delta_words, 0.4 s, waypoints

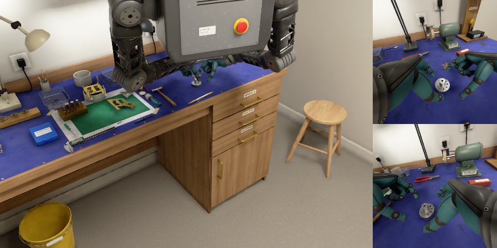R 68 806 1595, -61 71 -36, -51 0 86, 60, tips 15 -4 125, 15 98 125, 6 43 74, -10 40 66. L 16 786 1551, 39 89 25, 55 -1 -84, 34, tips 15 -13 125, 15 -81 125, 6 -43 74, -10 -40 66. Base. Camera 857, -2 57 82, 100 3 0

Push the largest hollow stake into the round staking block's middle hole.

R right 45 up 34 near 5 tipaway 0 open 2t500499500i500501500m500500500r500501499 L right 9 up 21 near 50 tipaway 0 open 4t500504500i500497500m500500500r500500500 B500500500
